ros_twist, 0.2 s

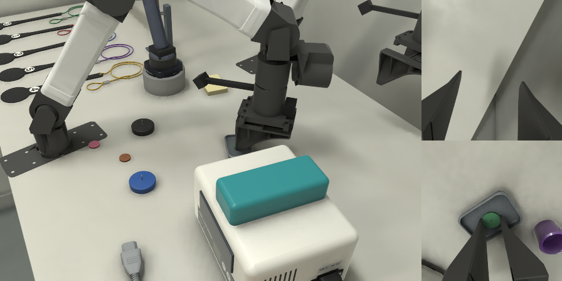R 289 -14 16, -1 -2 -100, -58 81 -1, 21. L 396 294 109, -1 -3 -100, 0 100 -3, 75. Camera 747 -457 536, -60 49 -63, 62 78 1

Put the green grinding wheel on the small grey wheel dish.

right_twist: {linear: {x: 0.002, y: -0.003, z: 0.000}, angular: {x: 0.00, y: 0.00, z: 0.00}}
right_gripper: {position: 0.036}
left_twist: {linear: {x: 0.000, y: 0.000, z: 0.000}, angular: {x: 0.00, y: 0.00, z: 0.00}}
left_gripper: {position: 0.075}
